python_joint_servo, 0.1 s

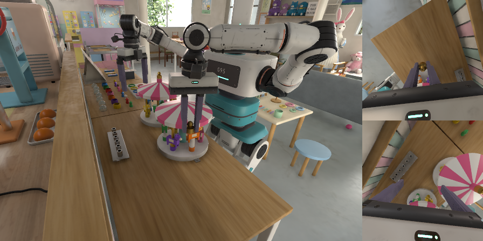R joints 123 37 -103 82 -65 101 -67, 490 -217 269, 0 0 -100, -93 -38 0, 128. L joints 133 31 -124 80 -53 89 99, 507 220 253, 0 -1 -100, 89 -47 0, 26. Torso joints 298. Base. Camera 826 596 549, -53 -70 -48, -81 59 2
right.servo_j([2.148, 0.641, -1.790, 1.430, -1.132, 1.770, -1.175])
right.gripper.move(0.128)
left.servo_j([2.326, 0.547, -2.168, 1.388, -0.927, 1.559, 1.730])
left.gripper.move(0.026)
torso.move(0.298)
base.move(0.000, 0.000, 0.000)

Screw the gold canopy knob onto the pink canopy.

right.servo_j([2.149, 0.641, -1.790, 1.430, -1.132, 1.771, -1.175])
left.servo_j([2.424, 0.532, -2.170, 1.392, -0.863, 1.631, 1.801])
left.gripper.move(0.000)
